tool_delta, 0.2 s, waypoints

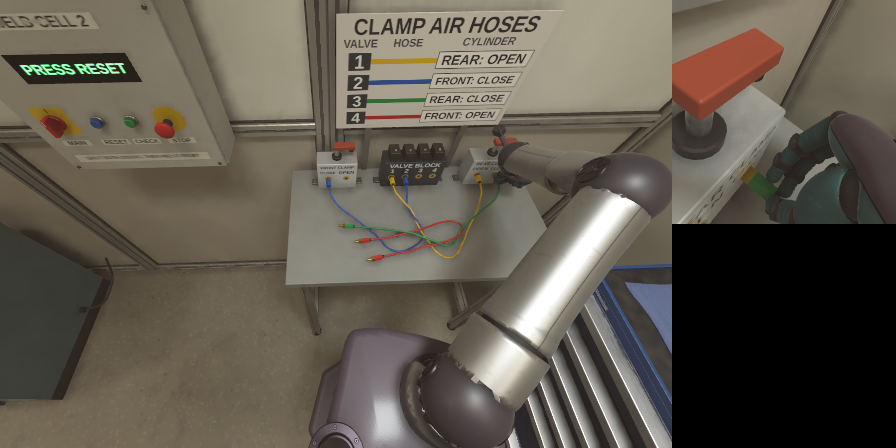R 537 701 616, -8 96 26, 96 0 27, 5, tips 14 34 124, 24 57 125, 7 52 126, -10 41 62, -21 40 56. Base. Camera 763, 0 84 54, 100 0 0

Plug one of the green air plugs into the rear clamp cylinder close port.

R502500493500500500518t502492500i500510500m500514500r500498503l500500501 B500500500
